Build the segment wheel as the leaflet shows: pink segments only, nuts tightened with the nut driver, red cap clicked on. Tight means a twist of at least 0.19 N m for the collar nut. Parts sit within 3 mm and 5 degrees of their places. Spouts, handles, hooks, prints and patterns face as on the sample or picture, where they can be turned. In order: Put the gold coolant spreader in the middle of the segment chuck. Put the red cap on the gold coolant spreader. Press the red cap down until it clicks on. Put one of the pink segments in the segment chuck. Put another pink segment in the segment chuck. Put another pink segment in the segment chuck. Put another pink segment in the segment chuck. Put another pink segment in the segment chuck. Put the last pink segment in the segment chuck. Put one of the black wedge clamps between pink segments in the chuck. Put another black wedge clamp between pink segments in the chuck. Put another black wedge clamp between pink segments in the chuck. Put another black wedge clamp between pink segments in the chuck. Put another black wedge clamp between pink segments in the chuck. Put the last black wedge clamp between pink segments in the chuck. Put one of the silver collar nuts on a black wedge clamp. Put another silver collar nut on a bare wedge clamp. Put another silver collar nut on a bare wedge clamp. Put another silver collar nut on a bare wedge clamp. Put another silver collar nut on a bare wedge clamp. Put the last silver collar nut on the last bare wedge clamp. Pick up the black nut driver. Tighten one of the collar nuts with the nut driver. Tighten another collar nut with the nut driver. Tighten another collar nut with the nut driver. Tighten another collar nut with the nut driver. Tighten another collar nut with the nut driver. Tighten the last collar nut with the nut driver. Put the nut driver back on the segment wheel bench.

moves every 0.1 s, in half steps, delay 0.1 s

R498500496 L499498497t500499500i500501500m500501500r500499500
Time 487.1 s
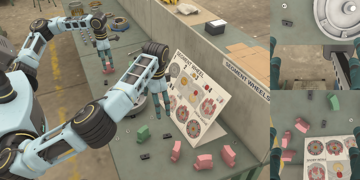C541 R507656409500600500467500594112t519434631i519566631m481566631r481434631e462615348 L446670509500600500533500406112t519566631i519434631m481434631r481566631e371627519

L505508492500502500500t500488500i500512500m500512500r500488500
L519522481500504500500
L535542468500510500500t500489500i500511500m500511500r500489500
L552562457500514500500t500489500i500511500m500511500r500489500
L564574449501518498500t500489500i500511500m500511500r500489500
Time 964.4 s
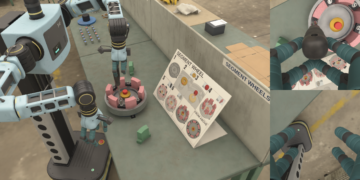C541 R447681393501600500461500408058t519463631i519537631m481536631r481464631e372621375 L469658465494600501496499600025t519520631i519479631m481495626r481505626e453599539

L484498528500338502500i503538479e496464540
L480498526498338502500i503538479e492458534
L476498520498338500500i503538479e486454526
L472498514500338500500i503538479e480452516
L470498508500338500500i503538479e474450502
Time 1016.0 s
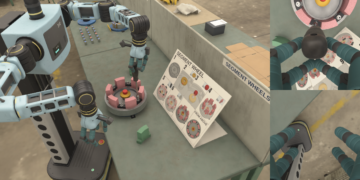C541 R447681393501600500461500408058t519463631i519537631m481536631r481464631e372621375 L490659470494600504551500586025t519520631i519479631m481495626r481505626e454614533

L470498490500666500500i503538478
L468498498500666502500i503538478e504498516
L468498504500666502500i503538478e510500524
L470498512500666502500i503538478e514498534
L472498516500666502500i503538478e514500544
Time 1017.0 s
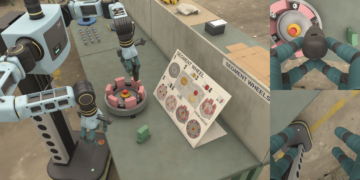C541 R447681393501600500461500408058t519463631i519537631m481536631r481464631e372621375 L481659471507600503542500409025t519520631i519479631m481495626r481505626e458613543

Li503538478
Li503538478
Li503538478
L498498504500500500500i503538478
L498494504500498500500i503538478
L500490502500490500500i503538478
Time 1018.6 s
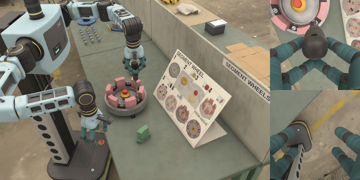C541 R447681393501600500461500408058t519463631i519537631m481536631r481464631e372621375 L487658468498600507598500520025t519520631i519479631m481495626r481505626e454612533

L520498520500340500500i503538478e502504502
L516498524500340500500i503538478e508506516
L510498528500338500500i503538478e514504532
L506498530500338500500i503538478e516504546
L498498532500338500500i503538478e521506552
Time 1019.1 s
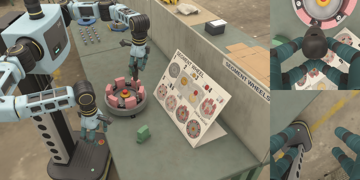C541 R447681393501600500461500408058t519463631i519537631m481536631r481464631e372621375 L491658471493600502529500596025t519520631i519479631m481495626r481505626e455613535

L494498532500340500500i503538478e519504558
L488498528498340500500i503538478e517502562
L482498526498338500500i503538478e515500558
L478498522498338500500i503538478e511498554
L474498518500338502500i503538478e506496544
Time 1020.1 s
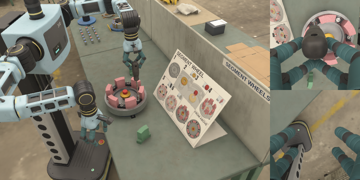C541 R447681393501600500461500408058t519463631i519537631m481536631r481464631e372621375 L485658477503600493405500470025t519520631i519479631m481495626r481505626e460612554

L476498484500338500500i503538478e494484474
L482498480498338500500i503538478e494484464
L486498478498348500500i503538478e492486460
L492498484498388500500i503538478
L494498492500434500500i503538478
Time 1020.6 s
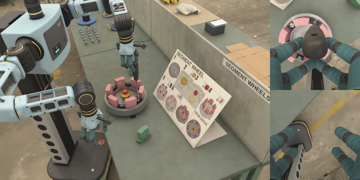C541 R447681393501600500461500408058t519463631i519537631m481536631r481464631e372621375 L481658474507600499480500402025t519520631i519479631m481495626r481505626e459609549

Li503538478
Li503538478
Li503538478
Li503538478
L498500504500502498500i503538478
L498504506500516498500i503538478
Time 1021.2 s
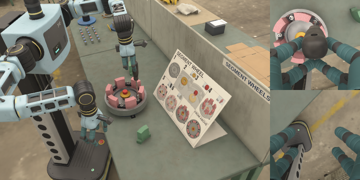C541 R447681393501600500461500408058t519463631i519537631m481536631r481464631e372621375 L481658473507600500499500400025t519520631i519479631m481495626r481505626e458608547

L500506510500538500500i503538478
L502506516500580500500i503538478
L506504522500618500500i503538478
L512504524500646500500i503538478e506514532
L516504524500660500500i503538478e506516526
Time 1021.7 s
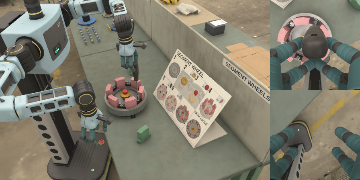C541 R447681393501600500461500408058t519463631i519537631m481536631r481464631e372621375 L481658474507600498466500406025t519520631i519479631m481495626r481505626e459610550

L522502520500666502500i503538478e502514520
L524502514500668502500i503538478e502516504
L526502508500668500500i503538478e502514488
L526504504500668500500i503538478e500516478
L524504496500668500500i503538478e496510464
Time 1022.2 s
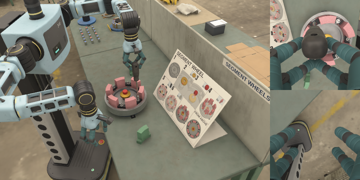C541 R447681393501600500461500408058t519463631i519537631m481536631r481464631e372621375 L486659477501600493401500486025t519520631i519479631m481495626r481505626e460612553

L522504492500668500500i503538478e494508452
L520502484500666500500i503538478e487504444
L516502480500666500500i503538478e485504432
L510502476500668500500i503538478e479500432
L504504476500668500500i503538478e477498432
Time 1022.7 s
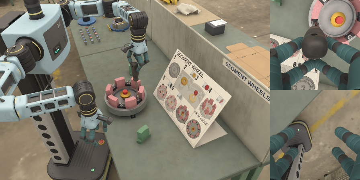C541 R447681393501600500461500408058t519463631i519537631m481536631r481464631e372621375 L490659475493600496444500583025t519520631i519479631m481495626r481505626e458613545

L496502474500668498500i503538478
L492502476500668498500i503538478
L486502476500668498500i503538478
L480504480500668500500i503538478
L474504484500668500500i503538478e492498486
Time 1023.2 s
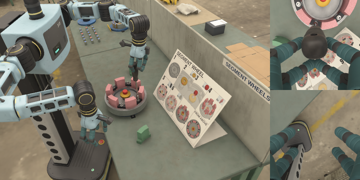C541 R447681393501600500461500408058t519463631i519537631m481536631r481464631e372621375 L490659470494600504550500586025t519520631i519479631m481495626r481505626e454613534

L472502490500668500500i503538478e498496502
L470502496500668500500i503538478e504496516
L470502502500668500500i503538478e510498524
L472502510500668500500i503538478e514498538
L472502516500668502500i503538478
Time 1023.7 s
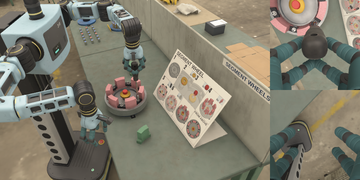C541 R447681393501600500461500408058t519463631i519537631m481536631r481464631e372621375 L486659468501600508600500492025t519520631i519479631m481495626r481505626e454612534

L476502522500668502500i503538478
L480502526500658502500i503538478e515492552
L488502522500616500500i503538478e510488538
L492502516500568500500i503538478e504486526
Li503538478
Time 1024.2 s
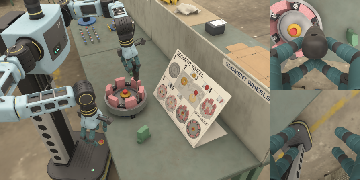C541 R447681393501600500461500408058t519463631i519537631m481536631r481464631e372621375 L482659471507600503542500409025t519520631i519479631m481495626r481505626e458611543

Li503538478
L498502502i503538478
Li503538478
Li503538478
Li503538478
L498498502500498500500i503538478
L498494498500490500500i503538478
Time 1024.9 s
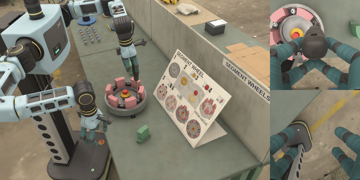C541 R447681393501600500461500408058t519463631i519537631m481536631r481464631e372621375 L482659472508600502530500405025t519520631i519479631m481495626r481505626e458610545

L498494494500460500500i503538478
L502494488500424500500i503538478
L506496486500388500500i503538478
L512498484500364500500i503538478e483498448
L518498486500350500500i503538478e481500446
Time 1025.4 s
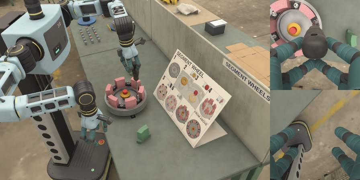C541 R447681393501600500461500408058t519463631i519537631m481536631r481464631e372621375 L482658470506600504558500419025t519520631i519479631m481495626r481505626e457610541

L522498490500342498500i503538478e481500448
L524498496500340498500i503538478e484504456
L524498504500340498500i503538478e488502464
L524498510500340498500i503538478e490502478
L522498514500340498500i503538478e494502492
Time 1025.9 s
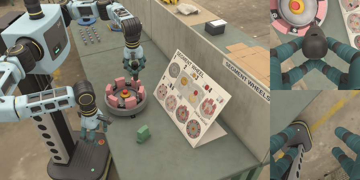C541 R447681393501600500461500408058t519463631i519537631m481536631r481464631e372621375 L486658468499600508600500509025t519520631i519479631m481495626r481505626e454610533

L520498520500340498500i503538478e502502504
L516498524500338500500i503538478e508502518
L512500528500338500500i503538478e512502536
L506498530498338500500i503538478e518498548
L498498532500340500500i503538478
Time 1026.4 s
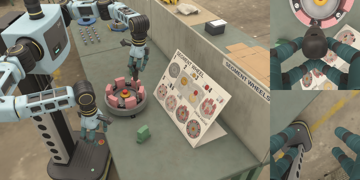C541 R447681393501600500461500408058t519463631i519537631m481536631r481464631e372621375 L491658470493600503539500592025t519520631i519479631m481495626r481505626e454610535

L494498532500340500500i503538478
L486498530500338502500i503538478
L482498526498338500500i503538478e513492562
L478498522498338500500i503538478e509486556
L474498518498338500500i503538478e504480548
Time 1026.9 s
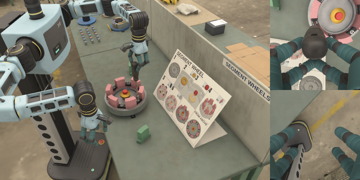C541 R447681393501600500461500408058t519463631i519537631m481536631r481464631e372621375 L490658476495600496437500577025t519520631i519479631m481495626r481505626e458610547

L470498512498338502500i503538478e502482534
L470498506498338502500i503538478e498480524
L470498500498338502500i503538478e496480512
L470498496500338500500i503538478e494478498
L474498490500338500500i503538478e492476484
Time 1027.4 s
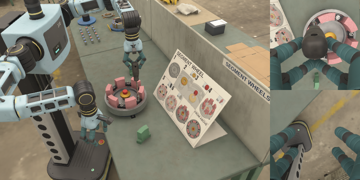C541 R447681393501600500461500408058t519463631i519537631m481536631r481464631e372621375 L485658477502600493402500480025t519520631i519479631m481495626r481505626e459606554

L476498484500340500500i503538478e490476472
L482498480498340500500i503538478e490480462
L486498478498346500500i503538478e488482458
L492498484498386500500i503538478
L494498492i503538478
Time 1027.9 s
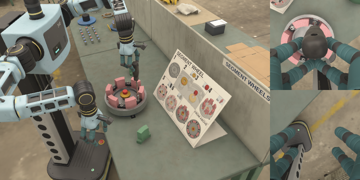C541 R447681393501600500461500408058t519463631i519537631m481536631r481464631e372621375 L481658474507600498471500404025t519520631i519479631m481495626r481505626e457601549

L496498500500470498500i503538478
Li503538478
Li503538478
L498498502500500500500i503538478
Li503538478
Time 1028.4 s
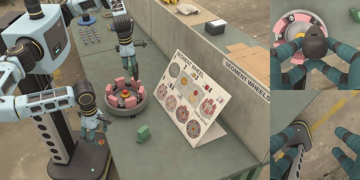C541 R447681393501600500461500408058t519463631i519537631m481536631r481464631e372621375 L481658473508600500500500400025t519520631i519479631m481495626r481505626e456600547

Li503538478
L498498504500502500500i503538478
L498502506500518500500i503538478
L498506510500540500500i503538478
L500506516500580500500i503538478
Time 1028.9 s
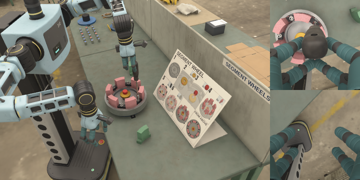C541 R447681393501600500461500408058t519463631i519537631m481536631r481464631e372621375 L481658473508600500498500400025t519520631i519479631m481495626r481505626e456601547

L504504522500618500500i503538478
L510502524500646500500i503538478e510520532
L516502524500660500500i503538478e510522528
L522502520500664500500i503538478e508524518
L524502514500666500500i503538478e506526508
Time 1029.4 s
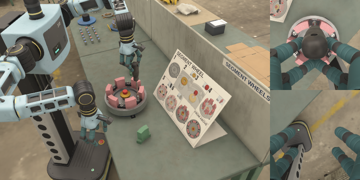C541 R447681393501600500461500408058t519463631i519537631m481536631r481464631e372621375 L482659476506600495431500428025t519520631i519479631m481495626r481505626e458604553

L526502508500666500500i503538478e504526494
L526502504500668500500i503538478e504528478
L526502496500668500500i503538478e500524464
L524502492500668500500i503538478e496520454
L520502486500668500500i503538478e491516442
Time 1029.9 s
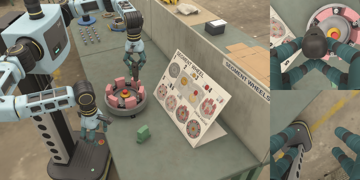C541 R447681393501600500461500408058t519463631i519537631m481536631r481464631e372621375 L487659477498600493405500530025t519520631i519479631m481495626r481505626e459608552

L514502480500668500500i503538478e487514432
L508500476500668500500i503538478e481510430
L502500474500668500500i503538478e477508428
L496500476500666500500i503538478e477504434
L490500476498666500500i503538478e479502442
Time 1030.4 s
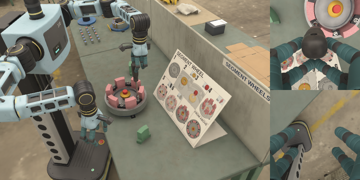C541 R447681393501600500461500408058t519463631i519537631m481536631r481464631e372621375 L491659473492600499486500599025t519520631i519479631m481495626r481505626e456611540

L484498478498666500500i503538478
L480498480498668500500i503538478
L476498486500668500500i503538478
L472498490500668500500i503538478e498500496
L470498496500668500500i503538478e504494512
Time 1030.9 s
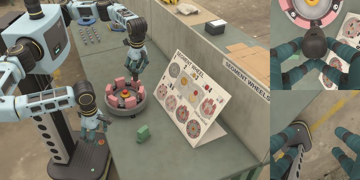C541 R447681393501600500461500408058t519463631i519537631m481536631r481464631e372621375 L488659468496600507583500556025t519520631i519479631m481495626r481505626e453611532

L468498504498666500500i503538478e512494526
L470498510500666502500i503538478e512496536
L472500516500666502500i503538478e514496542
L476500522500666502500i503538478
L480498524500658502500i503538478
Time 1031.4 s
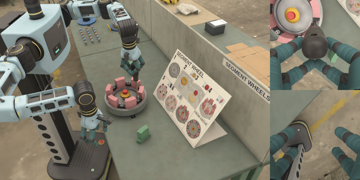C541 R447681393501600500461500408058t519463631i519537631m481536631r481464631e372621375 L483659468504600507586500449025t519520631i519479631m481495626r481505626e456610537

L486498520500616500500i503538478
L492498514500568500500i503538478
Li503538478
Li503538478
Li503538478
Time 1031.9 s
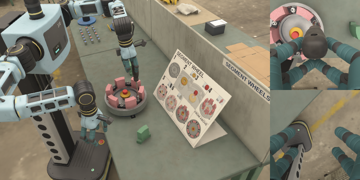C541 R447681393501600500461500408058t519463631i519537631m481536631r481464631e372621375 L481659471507600502531500405025t519520631i519479631m481495626r481505626e458611544

Li503538478
Li503538478
L498494502500498500500i503538478
L498492500500490500500i503538478
L500490494500460500500i503538478
L502492490500424498500i503538478
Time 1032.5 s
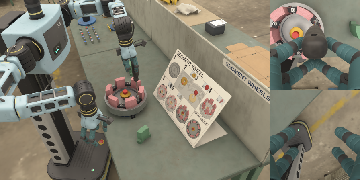C541 R447681393501600500461500408058t519463631i519537631m481536631r481464631e372621375 L481659471507600503532500405025t519520631i519479631m481495626r481505626e458611544

L508496486500388498500i503538478
L514498486500362498500i503538478
L518498488500348500500i503538478
L522498490500342500500i503538478
L524498496500340500500i504538478e482500456
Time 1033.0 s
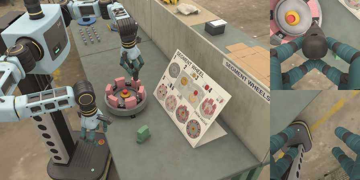C541 R447681393501600500461500408058t519463631i519537631m481536631r481464631e372621375 L484658468503600507590500457025t519520631i519479631m481495626r481505626e456611537

L524500502500340498500i504538478e486498464
L524498510502340498500i504538478e488498476
L522498514500340498500i504538478e496502490
L520498520500340498500i504538478e502502506
L516498524500340500500i504538478e508504518
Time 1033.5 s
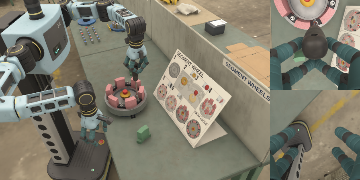C541 R447681393501600500461500408058t519463631i519537631m481536631r481464631e372621375 L489658468495600506581500559025t519520631i519479631m481495626r481505626e453611532

L510498528500340500500i504538478e514502534
L506498530500338500500i504538478e516500546
L498498530500338500500i504538478
L494498532500338500500i504538478
L488498530498340500500i504538478
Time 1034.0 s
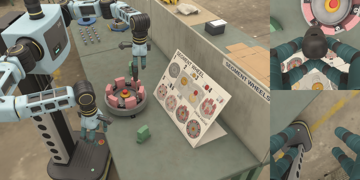C541 R447681393501600500461500408058t519463631i519537631m481536631r481464631e372621375 L491658473493600499486500599025t519520631i519479631m481495626r481505626e456611539

L482498526498340500500i504538478e515498560
L478498522498338500500i504538478e511492554
L474498518498338502500i504538478e506486546
L470498512498338502500i504538478e502484538
L468498508498338502500i504538478
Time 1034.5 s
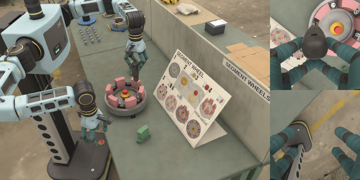C541 R447681393501600500461500408058t519463631i519537631m481536631r481464631e372621375 L488658477498600493406501534025t519520631i519479631m481495626r481505626e459611551

L470498502498338500500i504538478
L472498496500338500500i504538478
L474498490500338500500i504538478e494480484
L476498484498338500500i504538478e494480472
L482498480498338500500i504538478e490476464
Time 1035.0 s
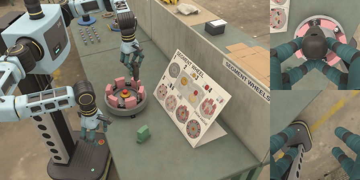C541 R447681393501600500461500408058t519463631i519537631m481536631r481464631e372621375 L483658476506600495426501433025t519520631i519479631m481495626r481505626e459608553

L486498478498348500500i504538478
L492498484498388500500i504538478
L494498492500434500500i504538478
Li504538478
Li504538478
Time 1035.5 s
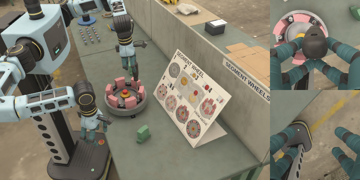C541 R447681393501600500461500408058t519463631i519537631m481536631r481464631e372621375 L481658473508600500497500400025t519520631i519479631m481495626r481505626e457604548

Li504538478
Li504538478
L498498502500502498500i504538478
L498502506500516498500i504538478
L498506510500538500500i504538478
L502506518500580500500i504538478
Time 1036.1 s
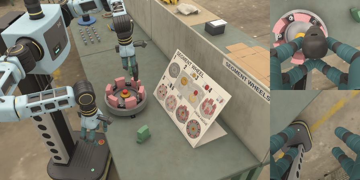C541 R447681393501600500461500408058t519463631i519537631m481536631r481464631e372621375 L481658473508600500498500400025t519520631i519479631m481495626r481505626e457604547

L506504524500618500500i504538478
L512504526500646500500i504538478e508516534
L516504524500656500500i504538478
L518504520500644500500i504539477
L516504514500626500500i504539477
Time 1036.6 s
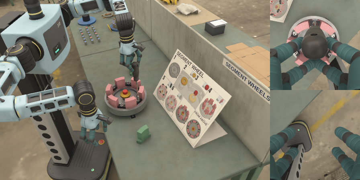C541 R447681393501600500461500408058t519463631i519537631m481536631r481464631e372621375 L482659476506600495432500427025t519520631i519479631m481495626r481505626e459607553

L516504510500610500500i504539477
L516504508500602500500i504538477
L516504504502598500500i504539477e500510486
L516504502502598500500i504538477m500519488e500510478
L516504500502598500500i504539477e498506476
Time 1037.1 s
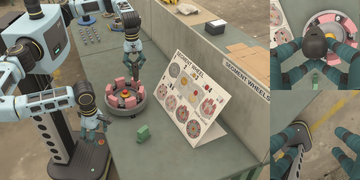C541 R447681393501600500461500408058t519463631i519537631m481536631r481464631e372621375 L486659478501600491400500495025t519520631i519479631m481495626r481505626e459610554

L516504498500598500500i504539477
L514504496500596500500i504539477
L512504494500596500500i504539477
L512504492500596500500i504539477
L510504488500598500500i504539477
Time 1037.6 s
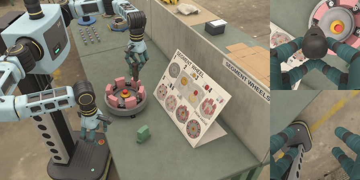C541 R447681393501600500461500408058t519463631i519537631m481536631r481464631e372621375 L489659477495600493418500557025t519520631i519479631m481495626r481505626e459612550

L508504486500598498500i504539477
L506504486500598498500i504539477e488498458
L504504486500598498500i504539477
L502504486500598498500i504539477
L500504484500598498500i504539477
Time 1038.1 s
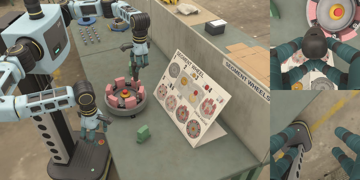C541 R447681393501600500461500408058t519463631i519537631m481536631r481464631e372621375 L491659474492600497469500595025t519520631i519479631m481495626r481505626e457612542

L498504484500596498500i504539477
L494504484500596498500i504539477
L492504486500596500500i504539477
L490504486500598500500i504539477
L488504488500598500500i504539477e488498474
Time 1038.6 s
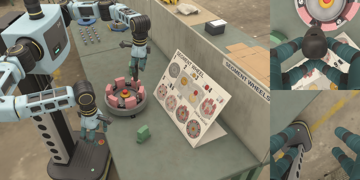C541 R447681393501600500461500408058t519463631i519537631m481536631r481464631e372621375 L491659471492600503532500595025t519520631i519479631m481495626r481505626e455613534

L486504488498598500500i504539477e492496482
L486504490498598500500i504539477
L484504492498598500500i504539477
L482504494500598500500i504539477
L480504496500598500500i504539477
